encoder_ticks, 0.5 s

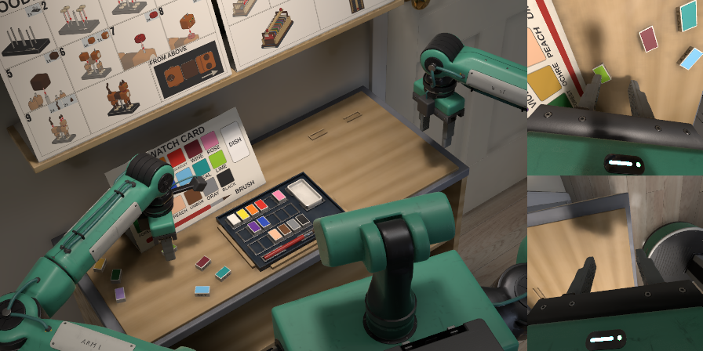R joints 112 57 -100 97 -77 97 -66, 587 -359 120, -1 0 -100, -97 -26 1, 60. L joints 92 53 -83 108 94 -98 -40, 555 267 54, 0 0 -100, -100 9 0, 41. Torso joints 440. Base. Camera -605 333 1331, 70 -17 -70, -32 -95 -8
3319,2700,909,3148,1170,3151,1301,60,3098,2651,1101,3277,3117,938,1597,41,440,0,0,2048

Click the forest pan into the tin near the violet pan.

3318,2699,909,3147,1170,3151,1300,60,3073,2773,1119,3255,3098,930,1332,41,440,0,0,2048
